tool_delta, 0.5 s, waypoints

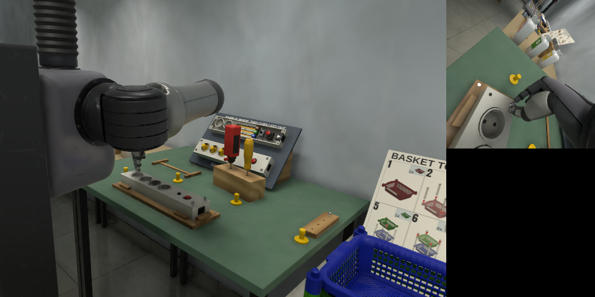R -279 367 1077, 2 100 -3, -47 4 88, 3, tips 12 27 105, 13 49 106, 5 37 61, -9 35 53. Base. Camera 433, 1 26 97, 100 -5 0

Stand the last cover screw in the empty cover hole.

R500500500500500500508t500496500i499506500m500500501r500499502 B500500500
